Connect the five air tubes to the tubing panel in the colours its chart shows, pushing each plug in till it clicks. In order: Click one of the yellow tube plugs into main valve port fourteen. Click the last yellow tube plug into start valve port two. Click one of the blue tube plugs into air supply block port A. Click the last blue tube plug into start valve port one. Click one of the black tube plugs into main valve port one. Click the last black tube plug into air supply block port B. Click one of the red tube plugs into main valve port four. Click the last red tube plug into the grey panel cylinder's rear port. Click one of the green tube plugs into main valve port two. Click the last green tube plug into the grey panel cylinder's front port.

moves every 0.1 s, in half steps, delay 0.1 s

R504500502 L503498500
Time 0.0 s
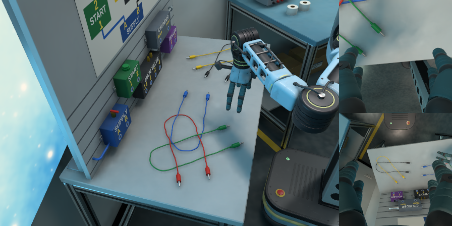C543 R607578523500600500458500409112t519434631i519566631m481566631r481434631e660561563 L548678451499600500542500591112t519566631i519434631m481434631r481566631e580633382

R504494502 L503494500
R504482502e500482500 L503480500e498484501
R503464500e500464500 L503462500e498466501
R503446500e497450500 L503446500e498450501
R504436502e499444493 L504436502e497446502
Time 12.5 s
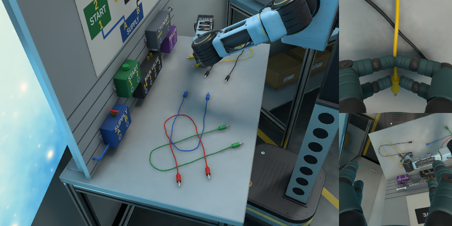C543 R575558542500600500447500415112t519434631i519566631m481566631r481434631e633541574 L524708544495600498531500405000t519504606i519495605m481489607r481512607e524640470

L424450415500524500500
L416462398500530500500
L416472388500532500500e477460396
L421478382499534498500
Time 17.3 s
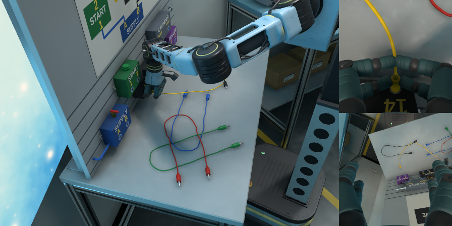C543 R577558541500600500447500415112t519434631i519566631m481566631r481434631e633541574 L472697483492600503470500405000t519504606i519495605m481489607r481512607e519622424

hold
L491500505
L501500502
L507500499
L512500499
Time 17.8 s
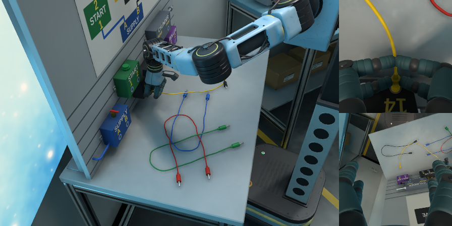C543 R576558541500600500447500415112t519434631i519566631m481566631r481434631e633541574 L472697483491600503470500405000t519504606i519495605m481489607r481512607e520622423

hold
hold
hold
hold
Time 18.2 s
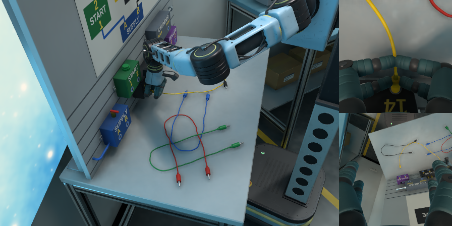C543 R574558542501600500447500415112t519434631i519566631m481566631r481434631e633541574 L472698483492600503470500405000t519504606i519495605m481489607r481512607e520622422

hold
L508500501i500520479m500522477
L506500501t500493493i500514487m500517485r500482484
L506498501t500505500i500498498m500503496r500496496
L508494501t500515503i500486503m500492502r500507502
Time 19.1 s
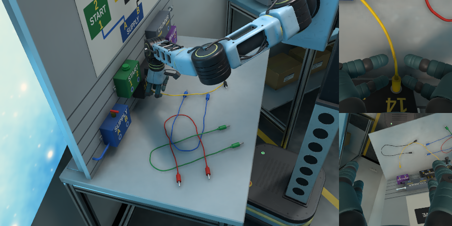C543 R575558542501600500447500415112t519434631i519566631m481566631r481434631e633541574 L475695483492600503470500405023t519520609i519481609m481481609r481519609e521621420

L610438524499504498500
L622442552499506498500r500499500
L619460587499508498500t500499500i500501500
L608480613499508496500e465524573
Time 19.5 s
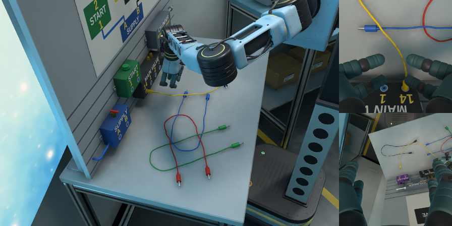C543 R575558541501600500447500415112t519434631i519566631m481566631r481434631e633541574 L492685486492600503468500405027t519522609i519478609m481478609r481521609e523617414

L589500634499508496500e457532607
L572510644500508497500
L558516650499508498500
L549520654500508500500
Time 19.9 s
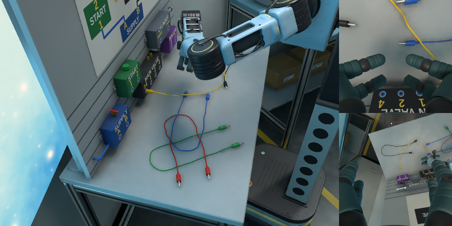C543 R575558542501600500447500415112t519434631i519566631m481566631r481434631e633541574 L508684507493600502463500407026t519521609i519479609m481478609r481521609e517622430

L540522656502506499500
L532524658
L524528658503502500500
L520530656503502500500
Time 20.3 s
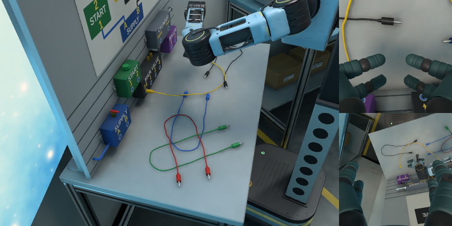C543 R575558542500600500447500415112t519434631i519566631m481566631r481434631e633541574 L515688534495600501460499408025t519521609i519479609m481478609r481521609e516628457

L514534641
L511536621
L505538585503500500500
L502536552
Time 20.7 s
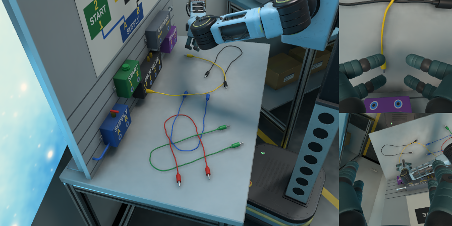C543 R575558542501600500447500415112t519434631i519566631m481566631r481434631e633541574 L517694560495600501459499409025t519521609i519479609m481478609r481521609e524630483

L500526523
hold
hold
L499500498
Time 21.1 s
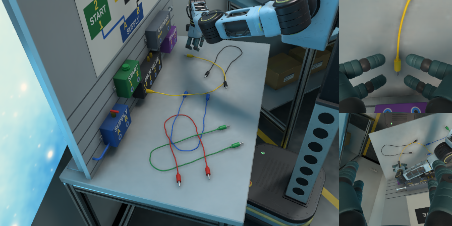C543 R575558542500600500447500415112t519434631i519566631m481566631r481434631e633541574 L518699567496600502459500409025t519521609i519479609m481478609r481521609e530631491

hold
hold
L499510498
L496522495
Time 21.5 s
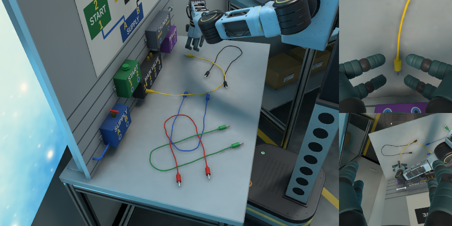C543 R575558542500600500447500415112t519434631i519566631m481566631r481434631e633541574 L518699567495600502459500409025t519521609i519479609m481478609r481521609e530631491

L496538495500498500500
L496546495
L499548496
L500544497
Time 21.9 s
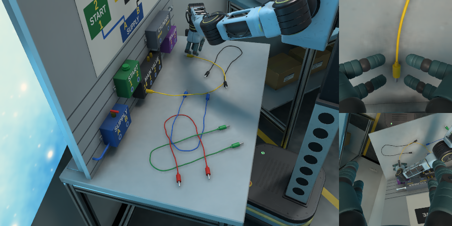C543 R575558542500600500447500415112t519434631i519566631m481566631r481434631e633541574 L517706567495600502460500408025t519521609i519479609m481478609r481521609e532633492

L500534497501500502500
L500524497
hold
L502504499
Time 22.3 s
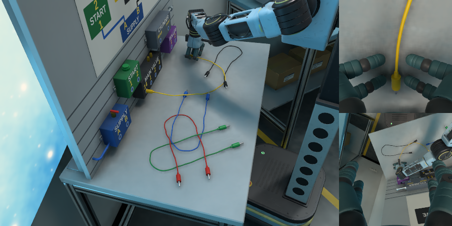C543 R575558542500600500447500415112t519434631i519566631m481566631r481434631e633541574 L517712567495600502460500408025t519521609i519479609m481478609r481521609e535636493

hold
hold
hold
Lt500495501i500505501m500505500r500495500
L500504497
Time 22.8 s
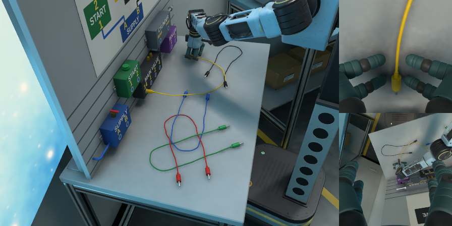C543 R575558542500600500447500415112t519434631i519566631m481566631r481434631e633541574 L517712567495600502460500408025t519521609i519479609m481479609r481521609e535636494

L500506497t500495500m500505500r500495500
Lt500495500i500505500m500505500r500495500
L500508497t500496501i500504501m500505500r500495500
L500508497t500496501i500504501m500505500r500495500
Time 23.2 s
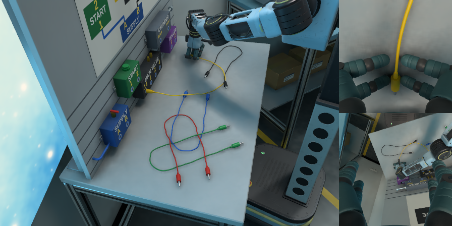C543 R575558542500600500447500415112t519434631i519566631m481566631r481434631e633541574 L517712567495600502460500408012t519513608i519486608m481485609r481515609e535636494

L500508497t500496501i500504501m500501500r500500499
Lt500496501i500504501m500499500r500501500
L502510496t500496501i500504501
Lt500496501i500504501
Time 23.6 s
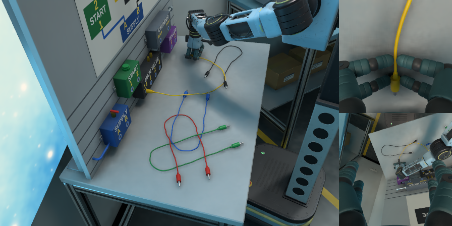C543 R575558542500600500447500415112t519434631i519566631m481566631r481434631e633541574 L517712567495600502460500408001t518508608i519491608m481486609r481514609e536636494

Lt500496501
Lt500501501i500499501m500501500r500499500
Lt500494496i500510493m500513492r500488492
Lt500488489i500519483m500522481r500479481
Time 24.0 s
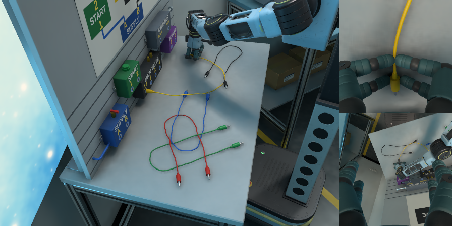C543 R575558542500600500447500415112t519434631i519566631m481566631r481434631e633541574 L517712567495600502460500408000t518506608i519491608m481485609r481514609e536636494

L502508499t500484484i500524474m500525472r500475472
L500506497i500522476m500524474r500476474
Lt500486487
Li500521477
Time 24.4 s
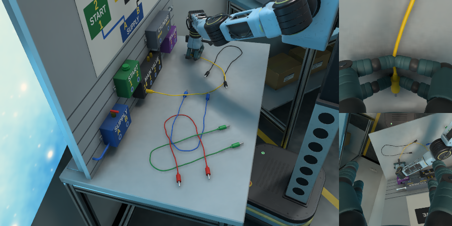C543 R575558542500600500447500415112t519434631i519566631m481566631r481434631e633541574 L517713567495600502460500408000t518504605i519494606m481488607r481512607e536636494

L502502496
L499490493i500520478e488490494
L497472487
L491448466
L487432444
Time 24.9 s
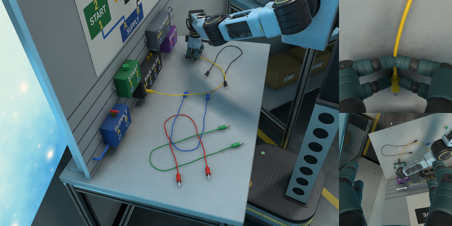C543 R575558542500600500447500415112t519434631i519566631m481566631r481434631e633541574 L516711566495600502460500408000t518504606i519495606m481488607r481511607e534635493

L477426412500498500500
L468426388
L462432370499496498500
L460440364499496498500
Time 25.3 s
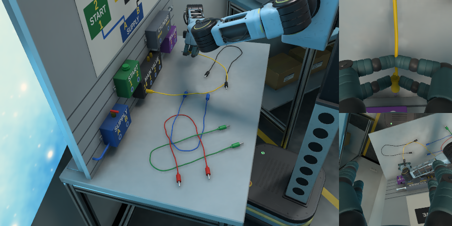C543 R575558542500600500447500415112t519434631i519566631m481566631r481434631e633541574 L513699554494600503461501408000t518504606i519495606m481488607r481511607e522632476

L459446360497494500500e464470366
L461450358e477466366
L461452358497496500500e490462366
L461454358499496498500
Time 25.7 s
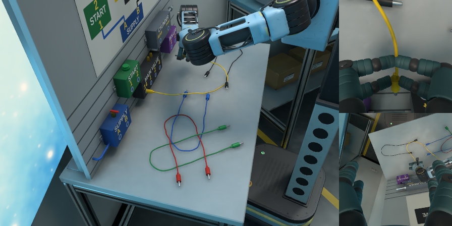C543 R575558542500600500447500415112t519434631i519566631m481566631r481434631e633541574 L506690530494600503463500407000t518504606i519495606m481488607r481511607e515627452

L459454357499496498500
L458456358499494498500
L458456358
L456458359497494500500
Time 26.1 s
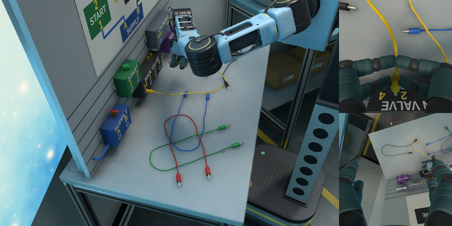C543 R575558542500600500447500415112t519434631i519566631m481566631r481434631e633541574 L498682505494600503466501406000t518504606i519495606m481488607r481511607e517621429

L450458361
L444460366497496500500
L439470383
L437480407499498498500
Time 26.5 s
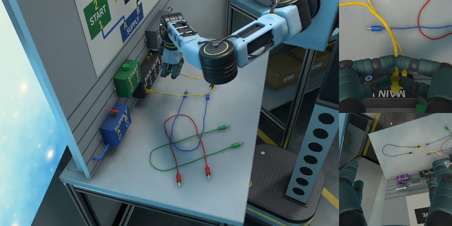C543 R575558542501600500447500415112t519434631i519566631m481566631r481434631e633541574 L489675481494600503468501405000t518504606i519495606m481488607r481511607e525614411

L443492443
L452500474498498501500
L471502492
hold
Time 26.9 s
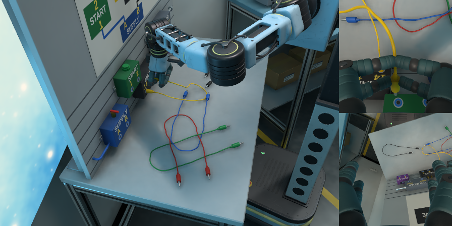C543 R575558542500600500447500415112t519434631i519566631m481566631r481434631e633541574 L479673468495600502469501405000t518504606i519495606m481488607r481511607e528611407

L500498500
hold
hold
hold
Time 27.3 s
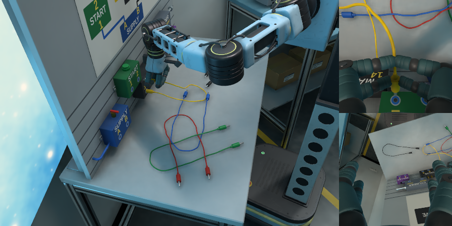C543 R575558542500600500447500415112t519434631i519566631m481566631r481434631e633541574 L477673468494600502469500405000t518504606i519495606m481488607r481511607e527612407

hold
L495502504501502502500
L486504505501504504500
L482502506
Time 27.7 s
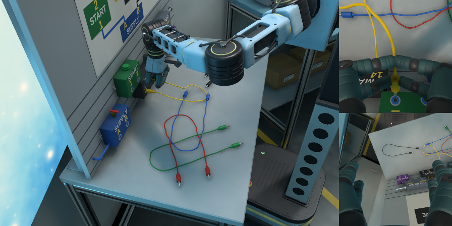C543 R575558542501600500447500415112t519434631i519566631m481566631r481434631e633541574 L477673468494600502469500405000t518504606i519495606m481488607r481511607e527612407

L482500506501504502500
L483498508
L483498508
L481498508
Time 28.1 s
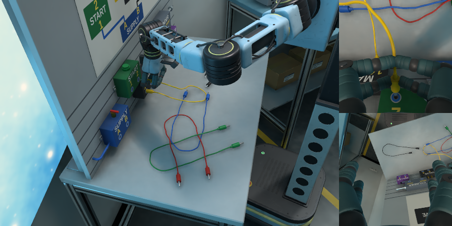C543 R575558542500600500447500415112t519434631i519566631m481566631r481434631e633541574 L473674469493600503467500406000t518504606i519495606m481488607r481511607e526613409

L479498509
L477498510
L475498510
L475500510e484498522
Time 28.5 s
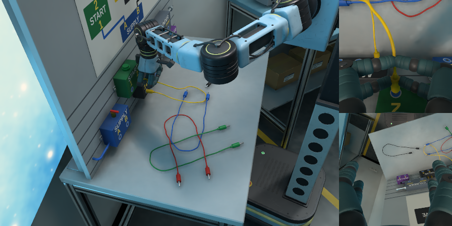C543 R575558541500600500447500415112t519434631i519566631m481566631r481434631e633541574 L470674470493600503467500406000t518504606i519495606m481488607r481511607e524614412

L473500511
L475500510
L476500508
hold
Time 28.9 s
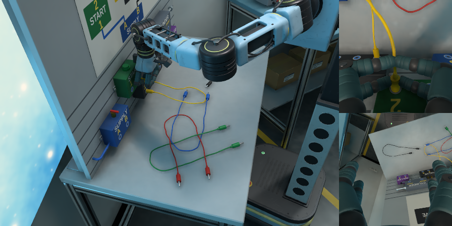C543 R576558541500600500447500415112t519434631i519566631m481566631r481434631e633541574 L468674471493600503467500406000t518504606i519495606m481488607r481511607e523614414

hold
L477502510
hold
hold
